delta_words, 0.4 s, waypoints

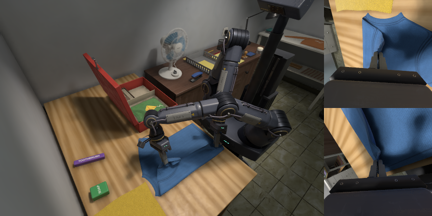R 306 765 584, -5 84 -54, -8 54 84, 3. L 28 735 461, 27 90 -35, -54 44 71, 3. Base. Camera 802, 1 66 75, 100 -2 0

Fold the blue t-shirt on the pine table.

R left 1 down 9 away 3 tipnear 4 cw 7 tipright 5 close 3 L left 5 down 26 away 7 tipnear 2 tipright 2 close 2 B500500500
